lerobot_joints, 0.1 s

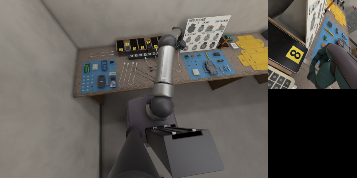R joints 16 80 -32 39 -5 50 74, 661 -408 69, -1 0 -100, 0 -100 0, 0, tips 18 40 106, 19 50 108, 7 45 63, -10 42 57, -22 41 51. Torso joints 734. Base. Camera -4 145 793, 36 -5 -93, -13 -99 0
{"j1.pos": 16.2, "j2.pos": 79.6, "j3.pos": -32.1, "j4.pos": 39.2, "j5.pos": -4.7, "j6.pos": 49.9, "j7.pos": 73.7, "grip.pos": 0, "thumb_x.pos": 17.8, "thumb_y.pos": 40.0, "thumb_z.pos": 105.9, "index_x.pos": 19.4, "index_y.pos": 49.8, "index_z.pos": 107.6, "middle_x.pos": 6.8, "middle_y.pos": 44.8, "middle_z.pos": 62.9, "ring_x.pos": -9.7, "ring_y.pos": 41.6, "ring_z.pos": 56.7, "little_x.pos": -21.7, "little_y.pos": 41.2, "little_z.pos": 51.4, "t1.pos": 733.7, "forward.pos": 0.0, "left.pos": 0.0, "turn_left.pos": 0.0}

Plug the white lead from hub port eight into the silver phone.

{"j1.pos": 16.2, "j2.pos": 79.9, "j3.pos": -32.0, "j4.pos": 38.0, "j5.pos": -4.6, "j6.pos": 50.4, "j7.pos": 73.6, "grip.pos": 0, "thumb_x.pos": 19.6, "thumb_y.pos": 51.8, "thumb_z.pos": 98.7, "index_x.pos": 21.7, "index_y.pos": 39.6, "index_z.pos": 100.1, "middle_x.pos": 6.8, "middle_y.pos": 44.9, "middle_z.pos": 62.9, "ring_x.pos": -10.3, "ring_y.pos": 42.6, "ring_z.pos": 55.7, "little_x.pos": -21.5, "little_y.pos": 41.5, "little_z.pos": 51.0, "t1.pos": 733.7, "forward.pos": 0.0, "left.pos": 0.0, "turn_left.pos": 0.0}
